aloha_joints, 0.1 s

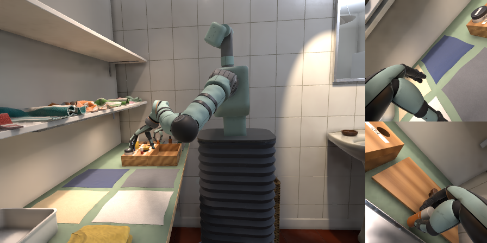R joints 24 45 -11 66 64 -57 12, 542 -458 58, 1 0 -100, 100 0 1, 16, tips 13 26 104, 18 53 105, 3 54 105. L joints 25 57 -36 133 61 -106 99, 398 231 183, 0 0 -100, -100 -10 0, 81, tips 13 10 103, 18 -89 104, 3 -90 105. Torso joints 342. Base. Camera 14 1196 438, 19 -97 -14, -98 -19 -4
[0.440, 1.000, -0.622, 2.319, 1.068, -1.850, 1.733, 1.00, 0.013, 0.010, 0.103, 0.018, -0.089, 0.104, 0.003, -0.090, 0.105, 0.422, 0.779, -0.193, 1.150, 1.116, -0.997, 0.207, 0.19, 0.013, 0.026, 0.104, 0.018, 0.053, 0.105, 0.003, 0.054, 0.105, 0.342, 0.000, 0.000, 0.000]

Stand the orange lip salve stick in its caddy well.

[0.440, 1.000, -0.622, 2.319, 1.068, -1.850, 1.733, 1.00, 0.013, 0.010, 0.103, 0.018, -0.089, 0.104, 0.003, -0.090, 0.105, 0.421, 0.822, -0.179, 1.237, 1.146, -1.086, 0.286, 0.00, 0.013, 0.033, 0.102, 0.018, 0.048, 0.103, 0.003, 0.051, 0.104, 0.342, 0.000, 0.000, 0.000]
